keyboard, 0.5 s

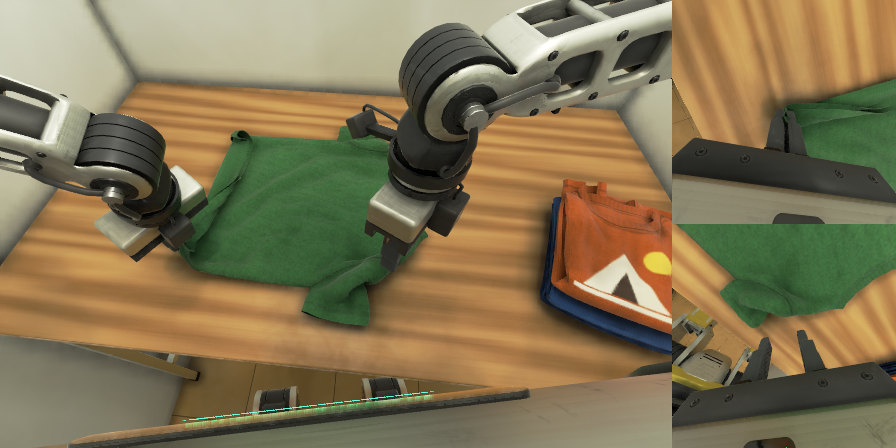R 79 336 180, -1 100 -9, 60 7 79, 37. L -241 401 228, -24 96 14, 59 3 81, 3. Base. Head -6 57. Camera 1248, 0 84 54, 100 0 0

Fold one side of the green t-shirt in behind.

L> a19 r6 w1 i2 q8 j4 x3
